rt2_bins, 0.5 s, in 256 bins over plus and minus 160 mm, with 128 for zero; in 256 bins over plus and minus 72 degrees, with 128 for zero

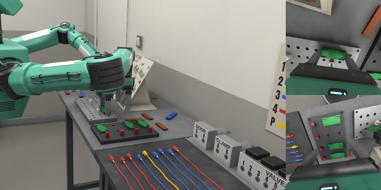R 489 -319 133, 0 0 -100, 20 98 0, 110. L 517 -118 36, 0 0 -100, -21 -98 0, 79. Base. Camera -182 -1364 549, 57 77 -29, 81 -58 6

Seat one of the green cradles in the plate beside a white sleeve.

0 128 128 128 128 128 128 0 127 127 166 128 128 128 98 128 128 128
